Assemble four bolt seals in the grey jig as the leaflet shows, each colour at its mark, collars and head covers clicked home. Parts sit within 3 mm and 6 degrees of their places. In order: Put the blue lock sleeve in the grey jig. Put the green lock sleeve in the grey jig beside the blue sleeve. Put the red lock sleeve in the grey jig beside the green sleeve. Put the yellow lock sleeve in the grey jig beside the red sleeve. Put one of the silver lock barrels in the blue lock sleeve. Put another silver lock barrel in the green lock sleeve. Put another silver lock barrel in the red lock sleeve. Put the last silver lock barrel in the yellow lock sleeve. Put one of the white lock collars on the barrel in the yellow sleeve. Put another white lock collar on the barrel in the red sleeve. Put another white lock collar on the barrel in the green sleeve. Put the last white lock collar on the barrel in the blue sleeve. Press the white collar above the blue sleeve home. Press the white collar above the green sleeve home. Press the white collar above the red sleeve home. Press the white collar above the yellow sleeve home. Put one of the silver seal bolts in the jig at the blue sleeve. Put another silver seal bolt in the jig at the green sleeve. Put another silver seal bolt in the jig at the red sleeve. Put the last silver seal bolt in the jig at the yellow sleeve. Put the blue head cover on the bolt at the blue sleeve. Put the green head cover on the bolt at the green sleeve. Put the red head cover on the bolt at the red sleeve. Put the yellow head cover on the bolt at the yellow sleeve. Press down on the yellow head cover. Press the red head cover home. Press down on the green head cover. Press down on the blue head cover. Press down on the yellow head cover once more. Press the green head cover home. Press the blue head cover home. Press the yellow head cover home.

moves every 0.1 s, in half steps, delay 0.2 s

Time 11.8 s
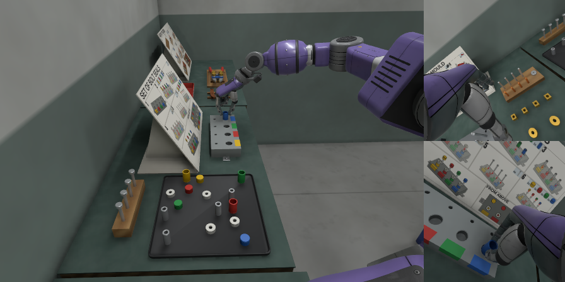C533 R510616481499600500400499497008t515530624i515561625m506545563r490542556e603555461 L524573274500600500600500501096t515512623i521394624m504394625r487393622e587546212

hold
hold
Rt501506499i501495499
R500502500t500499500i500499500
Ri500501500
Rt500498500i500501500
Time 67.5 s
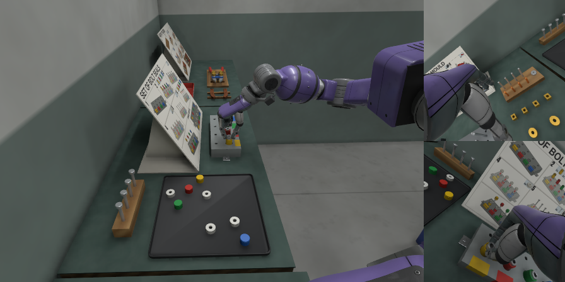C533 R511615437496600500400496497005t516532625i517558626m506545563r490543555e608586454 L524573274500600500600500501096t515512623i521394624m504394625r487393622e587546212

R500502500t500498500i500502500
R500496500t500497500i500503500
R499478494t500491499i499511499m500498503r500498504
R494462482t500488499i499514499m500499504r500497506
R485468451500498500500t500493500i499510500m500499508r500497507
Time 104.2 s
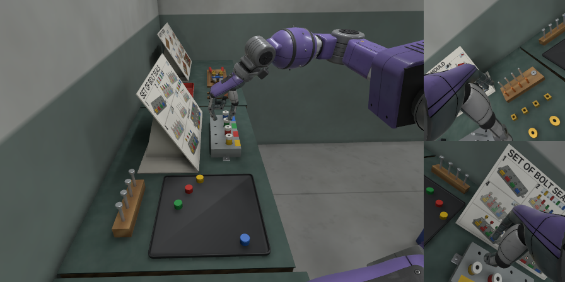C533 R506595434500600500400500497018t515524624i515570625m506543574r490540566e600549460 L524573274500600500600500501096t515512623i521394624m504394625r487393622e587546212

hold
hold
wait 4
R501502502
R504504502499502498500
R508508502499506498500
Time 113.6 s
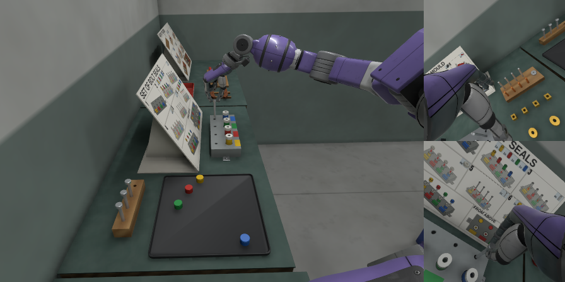C533 R499601481499600500400499497004t515532624i516558626m507545564r490543556e591565458 L524573274500600500600500501096t515512623i521394624m504394625r487393622e587546212

R500508500
R500510500
hold
hold
hold
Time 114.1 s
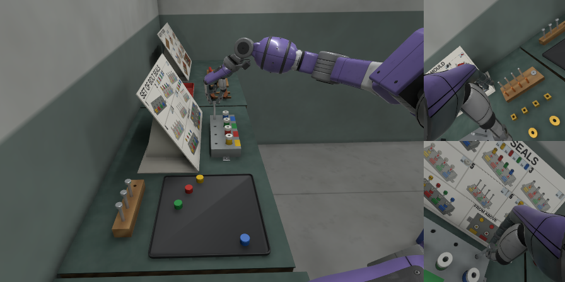C533 R499603481497600500400497497004t515532624i516558626m507545564r490543556e592565458 L524573274500600500600500501096t515512623i521394624m504394625r487393622e587546212

R500508500
R500516500
R500520500
R500518500
R500518500
R500516500
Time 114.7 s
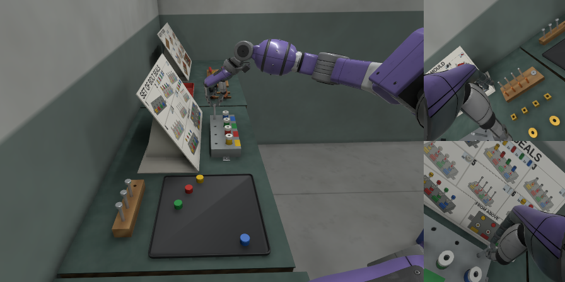C533 R499606481497600500400497497004t515532624i516558626m507545564r490543556e593566458 L524573274500600500600500501096t515512623i521394624m504394625r487393622e587546212

R500510500
hold
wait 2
R500500500t501506498i501495498
R500502500t500501500i500499500
Rt500499500i500501500
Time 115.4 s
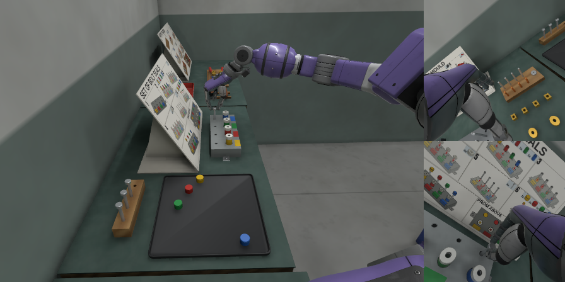C533 R499609481497600500400497497004t515532624i516558626m507545564r490543556e593567458 L524573274500600500600500501096t515512623i521394624m504394625r487393622e587546212

Rt500498500i500501500
R500500500t500498500i500502500
R499494498t500497500i500503500
R500474493t500493500i499509500m500500502r500499504
R500456484t500495500m500497504r500498506
R499462452t500498500m500499507r500498506
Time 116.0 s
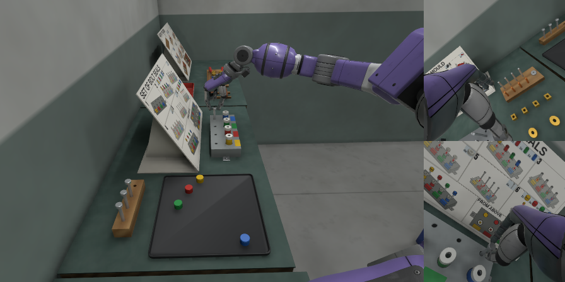C533 R499609481497600500400497497009t515529624i516561626m507545563r490543556e593566458 L524573274500600500600500501096t515512623i521394624m504394625r487393622e587546212

R500478417m500500504r500499505
R501494400499498498500m500500502
R500498393m499500502r500500502
R500500393499498498500
R498500394m500500502r500500501
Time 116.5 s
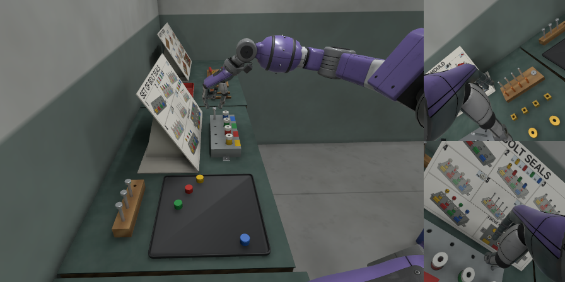C533 R499601465498600501400498496017t515525624i515569626m507543570r490540564e597561460 L524573274500600500600500501096t515512623i521394624m504394625r487393622e587546212

R498500394498496501500m500500502e485520495
R497500397m500500502e477522493
R500502393499498498500
R499500396m500501502
R498500394500498500500
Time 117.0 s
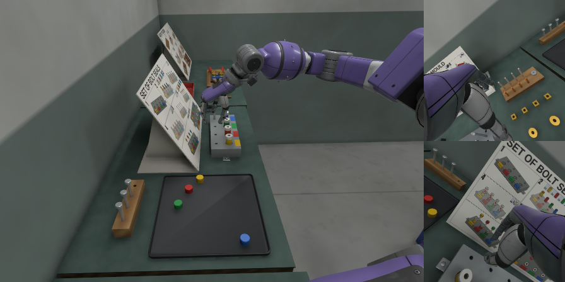C533 R498601435498600500400498494017t515525624i515570626m506543573r490540566e595564459 L524573274500600500600500501096t515512623i521394624m504394625r487393622e587546212

R498500394500496500500
R498500394
R493500397499498498500
R474500401
R453500412
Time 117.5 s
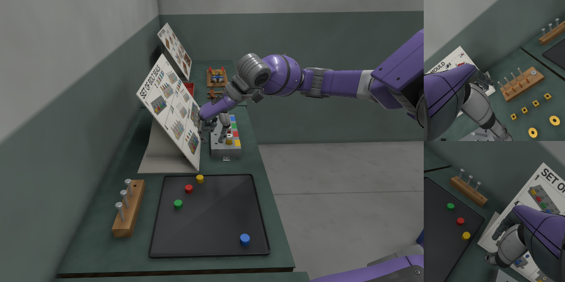C533 R498601407498600500400498493017t515525624i515570626m506543574r490540566e581576451 L524573274500600500600500501096t515512623i521394624m504394625r487393622e587546212

R432500431500498500500
R414500448500496500500
R403500462
R399500471
R399500474e441476435
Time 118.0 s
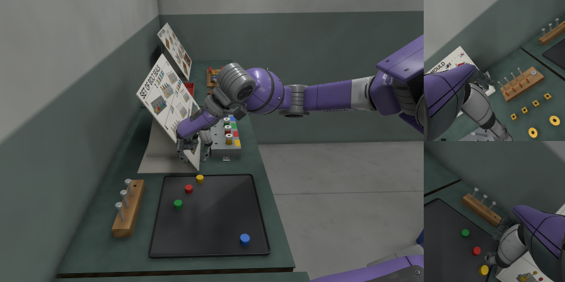C533 R483601385500600500400500491017t515525624i515570626m506544574r490540566e559584433 L524573274500600500600500501096t515512623i521394624m504394625r487393622e587546212

R397500475501498502500
R400502475
R408508478499498503500
R427514483499498503500
R451518492
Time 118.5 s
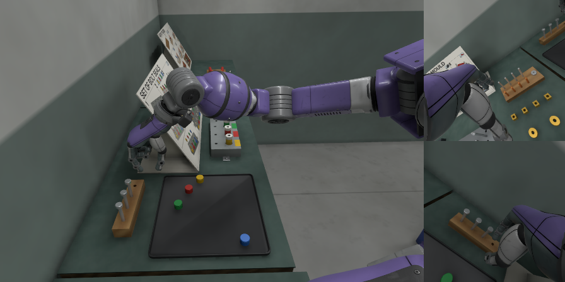C533 R456601377501600500401501489017t515525624i515570626m506544574r490540566e542577413 L524573274500600500600500501096t515512623i521394624m504394625r487393622e587546212

R474514499
hold
R499502503
hold
R498504501t500502500i500495499
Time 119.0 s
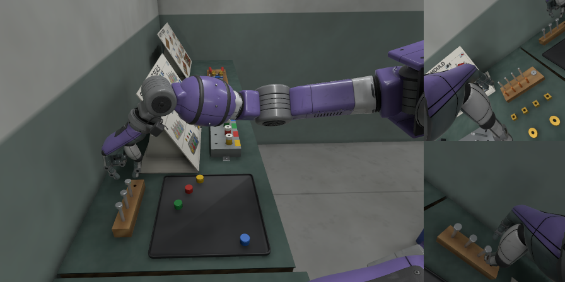C533 R444604374500600500401500488017t515525624i515570626m506544574r490540566e537572402 L524573274500600500600500501096t515512623i521394624m504394625r487393622e587546212

R499514503t500505500i501493499
R499524503i500494500
R499524503t500504500i500496500
R500516500t499504500i500496500
R500508500i501495500
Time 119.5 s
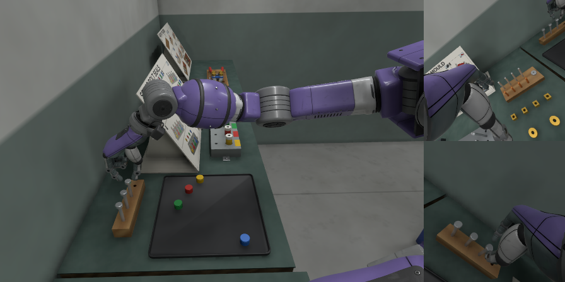C533 R444607374500600500401500488010t515529624i515564625m506544574r490540566e537574402 L524573274500600500600500501096t515512623i521394624m504394625r487393622e587546212

Rt500504500i501495500
Rt500502499i500498499
Rt501506498i500495498m500500498r500500499
R500492500t501510497i501491497m500500497r500500497
R500480500t502511497i502490497m500500497
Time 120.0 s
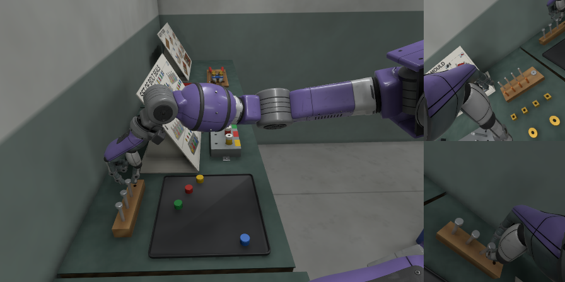C533 R444609375500600500401500488005t515532625i516560626m506544575r490540566e537575402 L524573274500600500600500501096t515512623i521394624m504394625r487393622e587546212

R500462500t501511497i502490497m500500497r500500497
R503452501m500500497r500500497
R516454504m500500497
R536462509i501489496m500500497r500500497
R564476518499502498500e529520564
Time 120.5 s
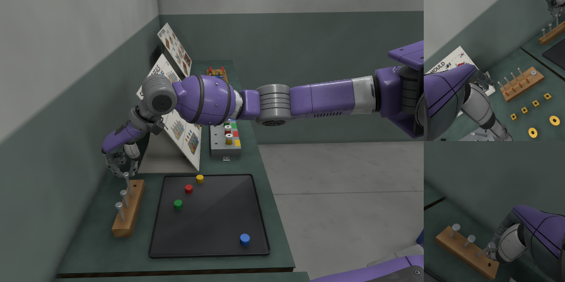C533 R444602375500600500401500488004t515533624i516559625m506544570r490540562e537572403 L524573274500600500600500501096t515512623i521394624m504394625r487393622e587546212

R590490523m500500497r500501497e543532581
R605498529e555536586
R606500530499502498500m500500497r500501498
R605502529
R606502530501502497500
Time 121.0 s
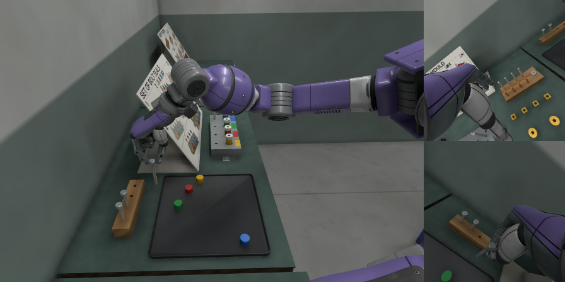C533 R463596380499600500401499490004t515533624i516559625m507544566r490541557e546578420 L524573274500600500600500501096t515512623i521394624m504394625r487393622e587546212

R602502540501502497500m500501498r500502499
R595502551
R572504571499502498500
R551504591e585468570
R528502602501502497500
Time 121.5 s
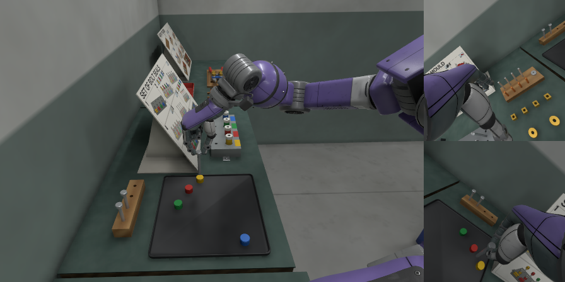C533 R491597390499600500400499492004t515533624i516559625m507545563r490543556e564582439 L524573274500600500600500501096t515512623i521394624m504394625r487393622e587546212

R511500610
R503500607499502498500
R500500611
R500502611500502500500
R502502610500504500500
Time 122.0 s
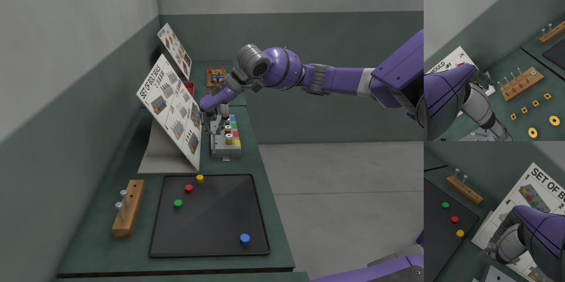C533 R499597417500600500400500494004t515533624i516559625m507545562r490543555e585572454 L524573274500600500600500501096t515512623i521394624m504394625r487393622e587546212

R502500610
R502500610
R503504607503502501500
R502508601503504501500
R501512576
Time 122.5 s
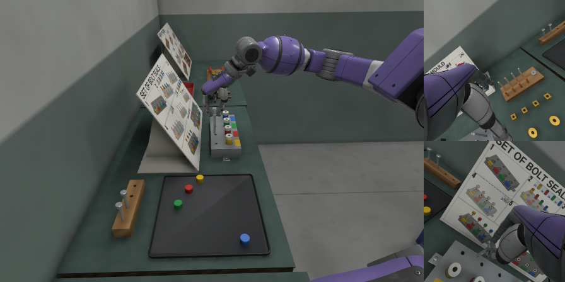C533 R499598447500600499400500495004t515533624i516559625m507545562r490543555e596562459 L524573274500600500600500501096t515512623i521394624m504394625r487393622e587546212

R501518553500502500500
R501514525
hold
R500500500
hold
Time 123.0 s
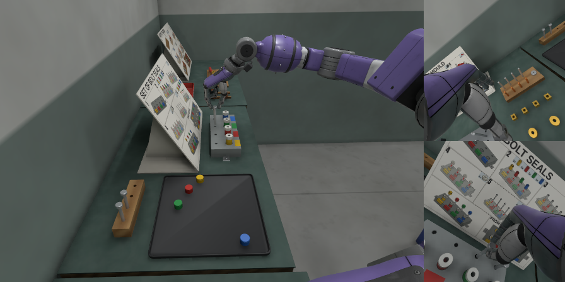C533 R500601466500600500400500497004t515533624i516559625m507545562r490543555e597562459 L524573274500600500600500501096t515512623i521394624m504394625r487393622e587546212

hold
R500502500
R500506500
R500510500
R500512500
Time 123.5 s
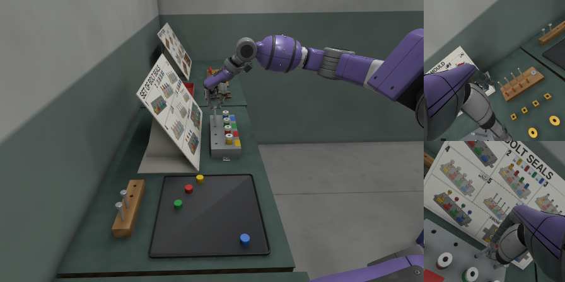C533 R500601466500600500400500497004t515533624i516559625m507545562r490543555e597562459 L524573274500600500600500501096t515512623i521394624m504394625r487393622e587546212

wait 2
R500500500
hold
R500502500
R500508500
R500514500
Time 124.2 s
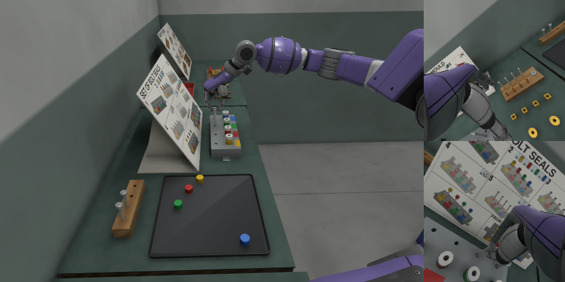C533 R500603466500600500400500497004t515533624i516559625m507545562r490543555e597562459 L524573274500600500600500501096t515512623i521394624m504394625r487393622e587546212

R500518500
R500518500
R500518500
R500518500
hold
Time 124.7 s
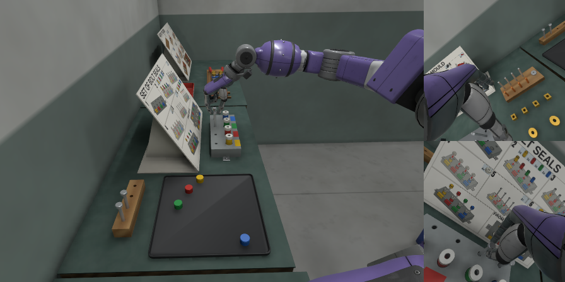C533 R499607466500600500400500497004t515533624i516559625m507545562r490543555e597563459 L524573274500600500600500501096t515512623i521394624m504394625r487393622e587546212

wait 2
R500502500t501506499i501495499
Rt500499500i500499500
Ri500501500
Rt500498500i500501500
R500500500t500498500i500502500
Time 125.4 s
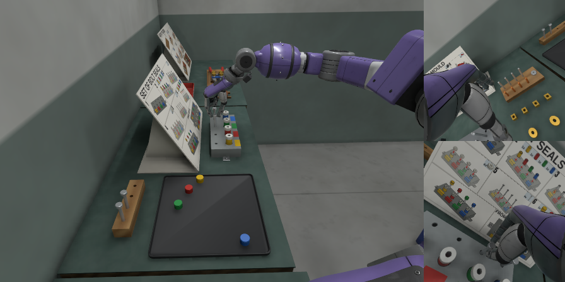C533 R499609466500600500400500497005t515532624i516560626m507545562r490543555e597563459 L524573274500600500600500501096t515512623i521394624m504394625r487393622e587546212

R499494498t500498500i499503500
R499474494t500494500i499507500m500499504r500498504
R500458484t500495500i499507500r500497506
R500462449500498500500i500505500m500499508r500497507
R499478415m500500505r500499506e504482502
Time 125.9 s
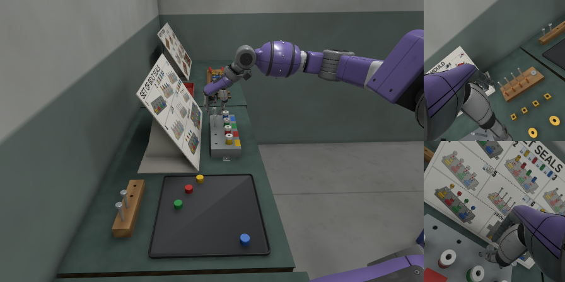C533 R499606465500600500400500497013t515527624i515566626m507544565r490542558e597563459 L524573274500600500600500501096t515512623i521394624m504394625r487393622e587546212

R499490401500498500500m500501504r500500504e500498500
R499498396m500500502e491518496
R497502393498498501500m499500502r500500501
R497498397498498501500m499500502
R499500396499496498500m500500502
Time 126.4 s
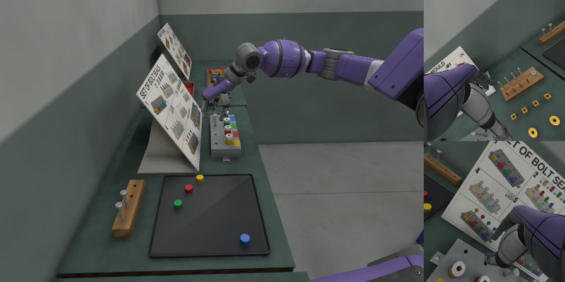C533 R499601441499600500400499496017t515525624i515569626m507544571r490540565e596562459 L524573274500600500600500501096t515512623i521394624m504394625r487393622e587546212

R498500394
R496500395m500500501
R496500395500498500500m500500501
R493500393
R486500397500498500500
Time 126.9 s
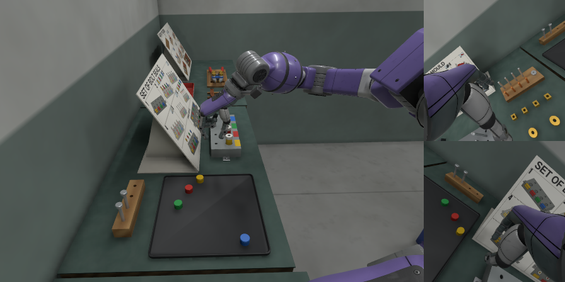C533 R498601412500600500400500494017t515525624i515569626m506544574r490540566e585574454 L524573274500600500600500501096t515512623i521394624m504394625r487393622e587546212

R468502405500496500500
R446502416
R425500428
R413500442500498500500
R407500453e435488434
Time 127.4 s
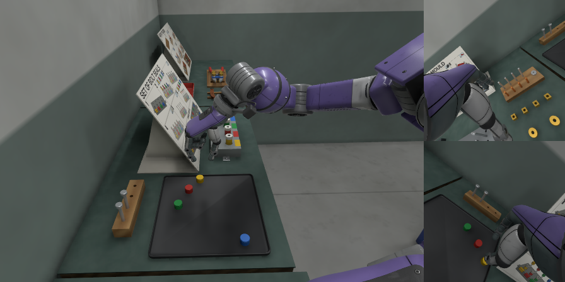C533 R489601386500600500400500492017t515525624i515569626m506544574r490540566e565584438 L524573274500600500600500501096t515512623i521394624m504394625r487393622e587546212

R406500458498498501500
R403500457499498503500
R405502456501498502500
R406504458501498502500
R410506462499498503500
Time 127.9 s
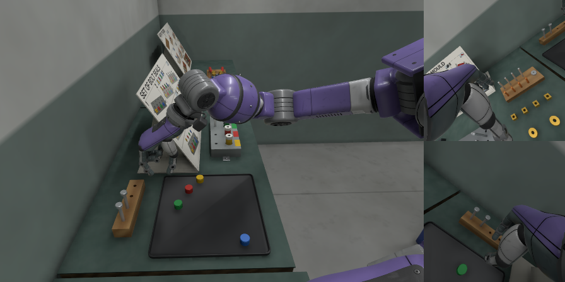C533 R463601373501600500401501490017t515525624i515569626m506544574r490540566e546581418 L524573274500600500600500501096t515512623i521394624m504394625r487393622e587546212

R430514472
R455518482
R475512494
R491506501
hold
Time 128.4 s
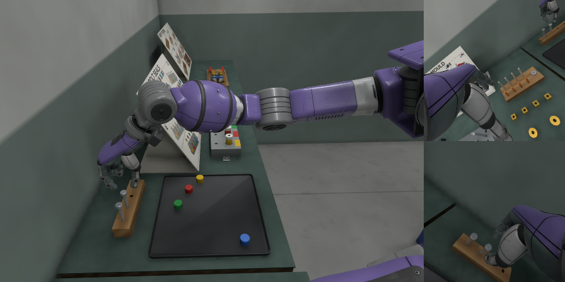C533 R445604364501600500401501489017t515525624i515569626m506544574r490540566e536572397 L524573274500600500600500501096t515512623i521394624m504394625r487393622e587546212

hold
R499514503t500503500i500497500
R499526503t500505500i500494500
R499524503t500505500
R500516500t500504500i500494500
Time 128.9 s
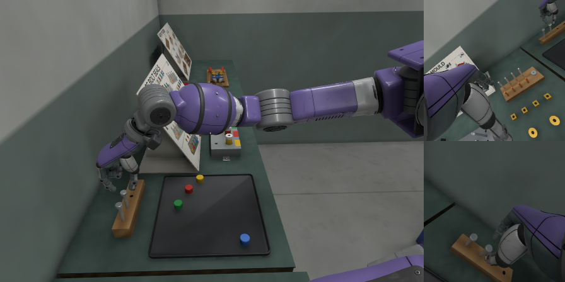C533 R444606364500600500401500489015t515526624i515568626m506544574r490540566e536573397 L524573274500600500600500501096t515512623i521394624m504394625r487393622e587546212

R499508498t500504500i500494500
Rt500504500i501494500
R500500500500498500500t500504500i501494500
R500498500i501496498
R501490502t501507498i501492497m500500498r500500498
